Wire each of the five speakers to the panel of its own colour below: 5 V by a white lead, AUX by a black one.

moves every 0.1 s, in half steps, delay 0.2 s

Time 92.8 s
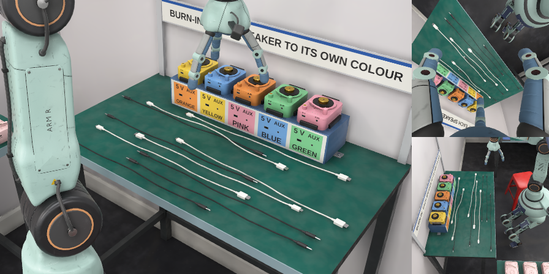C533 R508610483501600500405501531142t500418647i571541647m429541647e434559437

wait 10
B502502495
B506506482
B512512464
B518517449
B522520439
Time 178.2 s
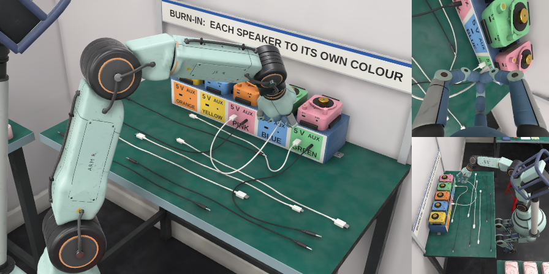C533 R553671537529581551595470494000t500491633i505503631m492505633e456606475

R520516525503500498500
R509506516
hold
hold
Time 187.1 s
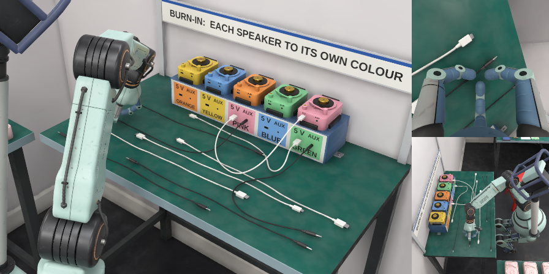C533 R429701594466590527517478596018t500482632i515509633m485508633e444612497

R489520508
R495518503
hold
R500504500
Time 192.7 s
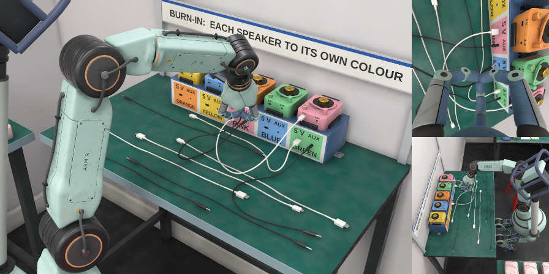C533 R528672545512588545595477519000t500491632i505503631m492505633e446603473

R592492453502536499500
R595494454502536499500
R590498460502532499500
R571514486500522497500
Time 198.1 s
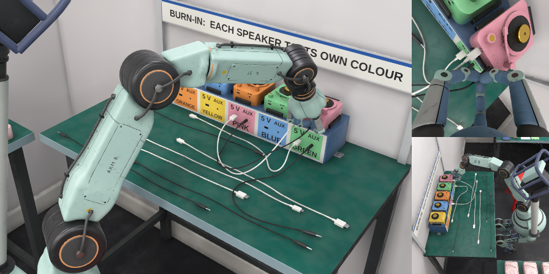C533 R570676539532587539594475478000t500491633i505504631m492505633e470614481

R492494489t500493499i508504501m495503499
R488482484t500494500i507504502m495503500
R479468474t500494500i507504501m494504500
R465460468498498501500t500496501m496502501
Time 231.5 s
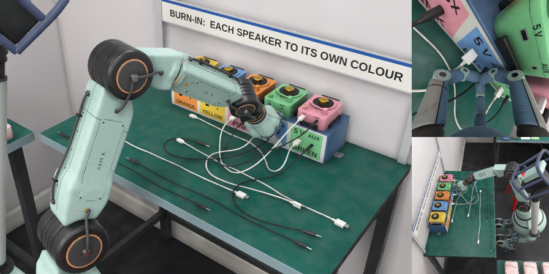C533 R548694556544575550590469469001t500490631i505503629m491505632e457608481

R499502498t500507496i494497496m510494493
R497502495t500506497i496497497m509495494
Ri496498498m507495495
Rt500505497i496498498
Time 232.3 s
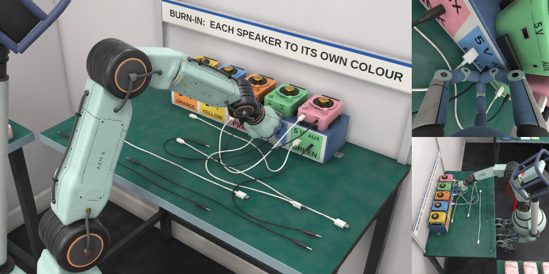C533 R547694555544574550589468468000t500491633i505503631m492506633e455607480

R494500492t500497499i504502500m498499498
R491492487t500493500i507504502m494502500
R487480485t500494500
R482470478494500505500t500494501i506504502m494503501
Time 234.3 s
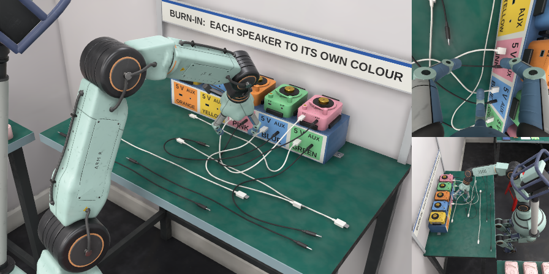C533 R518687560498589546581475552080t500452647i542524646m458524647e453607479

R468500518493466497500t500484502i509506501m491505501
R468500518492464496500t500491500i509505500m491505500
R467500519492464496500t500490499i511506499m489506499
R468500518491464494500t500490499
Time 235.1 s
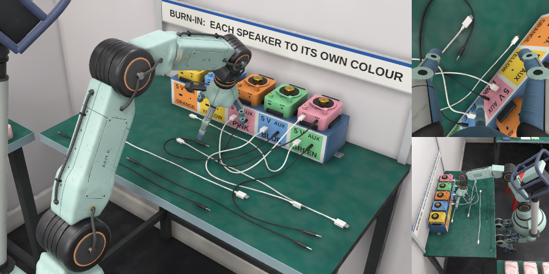C533 R504687568484595528541480589142t500418647i571541646m429541646e456610486

R467498516490466493500
R469500515490468493500
R470500517489468491500
R470500517490466490500
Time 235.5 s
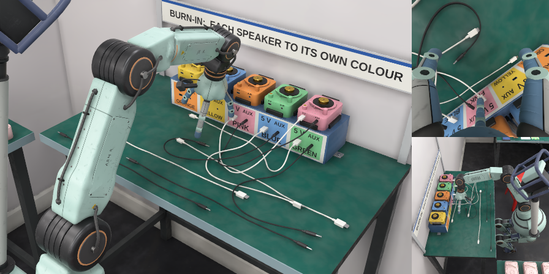C533 R497687571484597516516486598142t500418647i571541647m429541646e456612491

R467500516490466490500
R469498515490466493500
R469498515490468493500
R469500515489468491500
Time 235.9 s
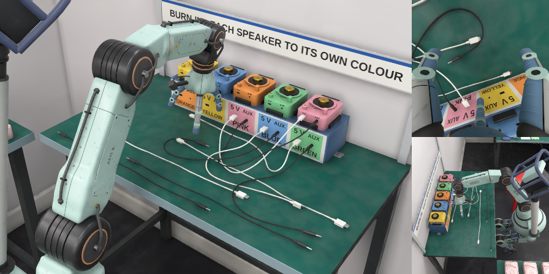C533 R490687574489599505490494599142t500418647i571541647m429541646e455614496

R470504517490468490500
R484524519494476495500
R497544520495486496500
R506548515499494498500
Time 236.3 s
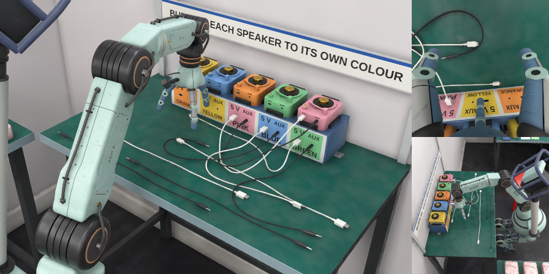C533 R484689578495600496468502595142t500418647i571541647m429541646e454617501

R505540511500498500500
R505522506
R502508503
hold
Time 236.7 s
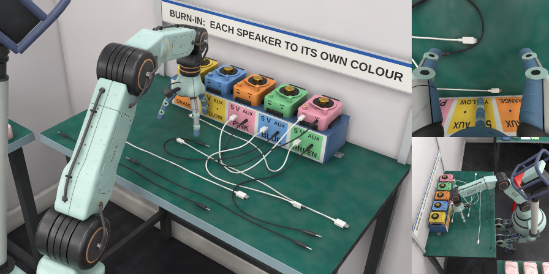C533 R486697580496600495465504594142t500418647i571541647m429541646e455620505

hold
R500508500
R500518500
R500520497
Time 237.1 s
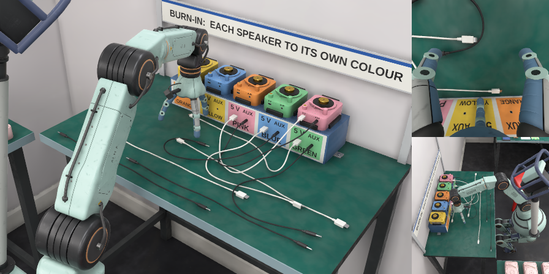C533 R486698581496600495465503594142t500418647i571541647m429541646e455620505

R500518497
hold
R500504500
hold
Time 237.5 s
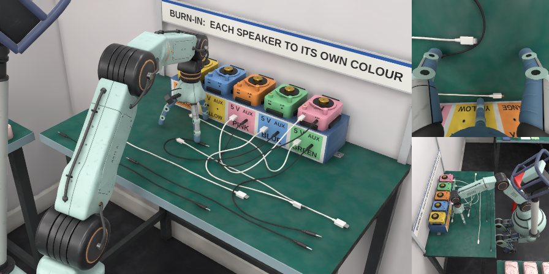C533 R486702580496600495465503594142t500418647i571541647m429541646e455620505

hold
R500502500
R500506500
hold
hold
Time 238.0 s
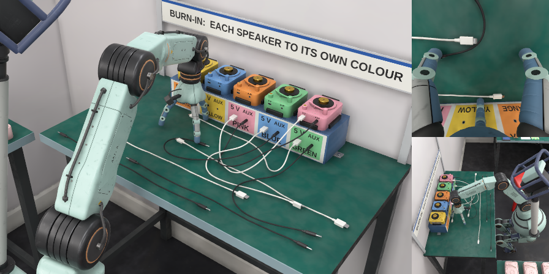C533 R486702580496600495465503594142t500418647i571541647m429541646e455620505

hold
R495500494
R491498487
R483498480m502499501
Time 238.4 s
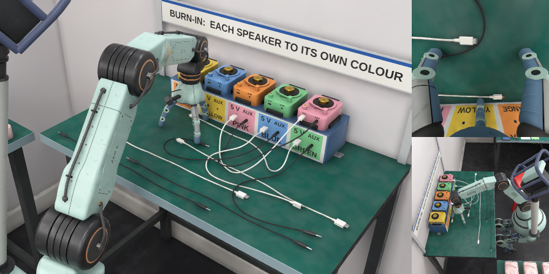C533 R485702580496600495465503594142t500418647i571541647m428542646e455620504

R478500476
R477500472m501499501
R477500472
R477500472
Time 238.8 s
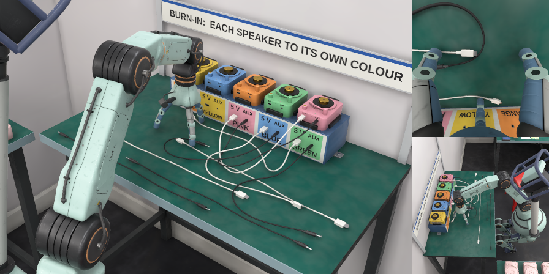C533 R481702575496600495465503594142t500418647i571541647m428542646e453616500

R477498472m502499501
R482488478
R487476485
R495468494
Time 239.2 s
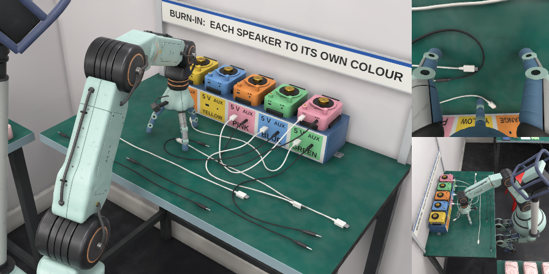C533 R477701569496600495465503594142t500418647i571541647m429541647e450612494

R501464502
R502476503m500500499
hold
hold
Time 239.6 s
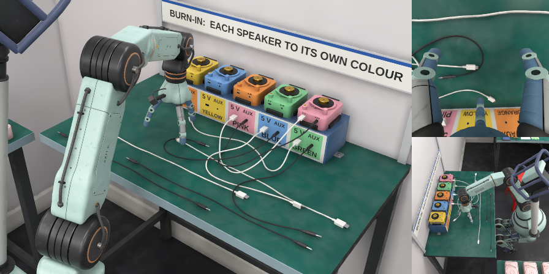C533 R476694569496600495465503594142t500418647i571541647m430541647e449611492

hold
R500482500t500512500i489494500m510494500
R501462502500502500500m511494500
R503464505504512502500t500511500i491494500m511494500
R506476508506522505500t500507500i491495500m510494500
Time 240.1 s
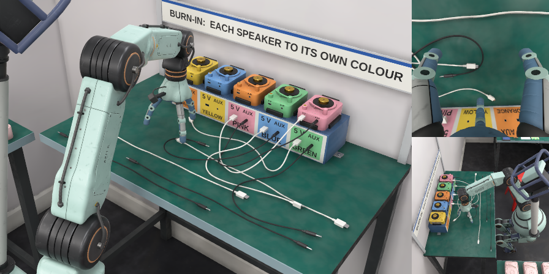C533 R476692569496600495465503594135t500424647i566538647m435538647e449610492

R507488510509530509500t500506500i491494500m510494500
R508498511510532507500t500505500i491495500m510494500
R510502510510534507500t500506500i491495500m510494500
R508502511510534507500t500507500i491495500m510494500
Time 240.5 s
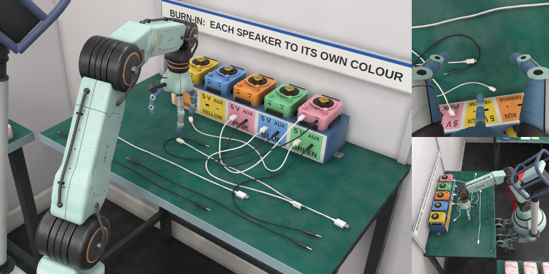C533 R477687571491600501483497598110t500435647i554531647m447530647e450610490

R508504511510534507500t500508500i490495500m510494500
R508504511509534509500t500508500i490495500m510494496
R508502511509534509500t500509500i490494496m510494492
R508502511510534507500t500509500i490494492m511494488
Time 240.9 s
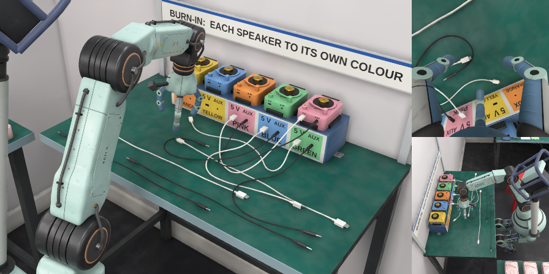C533 R479688573487598512509489599087t500443647i544525647m459524647e450609489

R507502510510534507500t500508499i490494488m511494489
R507502510510534507500t500511494i490494489m510494493
R508504511510534507500t500512490i491494493m509495497
R507504513510534507500t500512489i491494497m511494500
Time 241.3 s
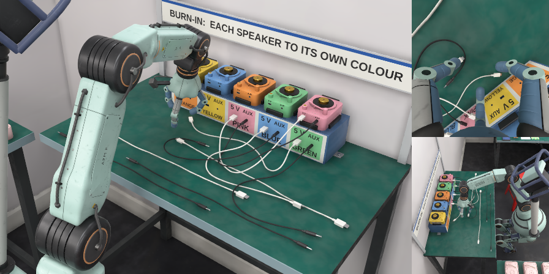C533 R481688576486596523535484592060t500453646i531518638m473516634e450608486

R505502511510534507500t500512491i491495499m505497500
R507502510510534507500t500509495i495497500m505497500
R508504511510534507500t500507497i495498499m503498499
R510510515509532506500t500505499i496498500
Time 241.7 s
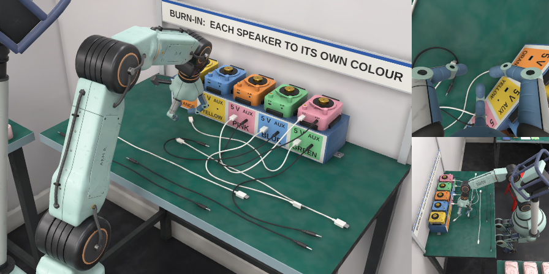C533 R482689579487593534559480578034t500469634i520511633m482510633e449607484

R517530524508526504500t500505500
R523548532506520505500t500505500
R522550531t500506500
R515536521t500505500
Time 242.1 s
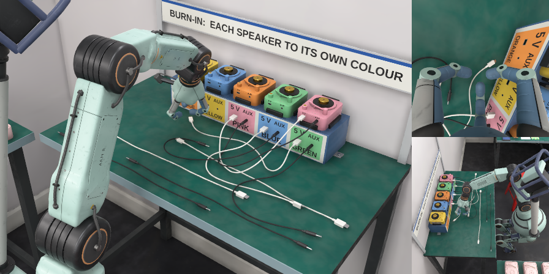C533 R485693584491590542575478562024t500476633i516509633m485509632e451609487

R507518510t500502499i496498498m503498499
Rt500505496i491495494m509495495
Rt500501500i500499500m500500501
Ri503501501m497502501
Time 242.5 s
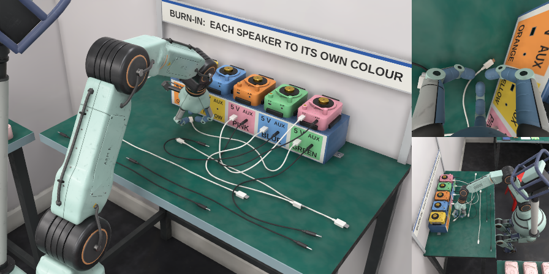C533 R488700587492590543577479560018t500481632i514508632m486508632e453611490

R500502503i505503503
R498506514500502500500
R494510526
R494518529
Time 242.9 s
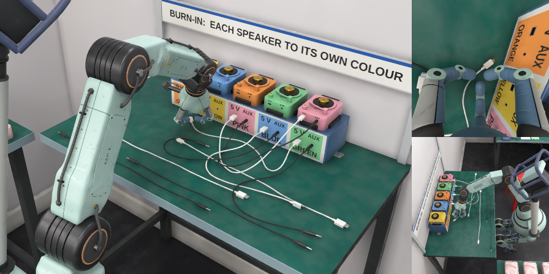C533 R488700588492590543577478560018t500482632i515508632m485509632e453611491

R496522522
R499520513502500499500
R498518504
hold
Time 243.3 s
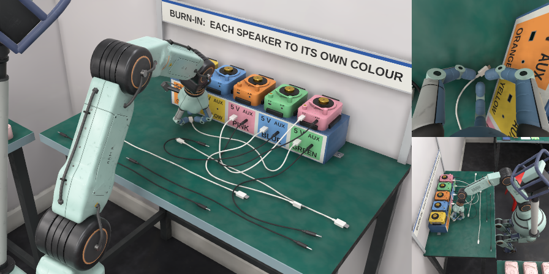C533 R487704593492590543577478560019t500482633i515509632m484509632e455614495

R500504500
Rm500499501
hold
Rt500504501i496498500m503497501
Rm503497501
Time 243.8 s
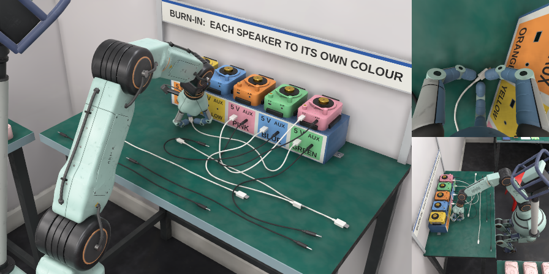C533 R487705593492590543577478560019t500483632i515509632m485509632e455614496

Ri496497500m504497500
Rt500504500i496497500m504497500
Rt500501499i498499499m501499499
Rt500503498i496498497m504497497
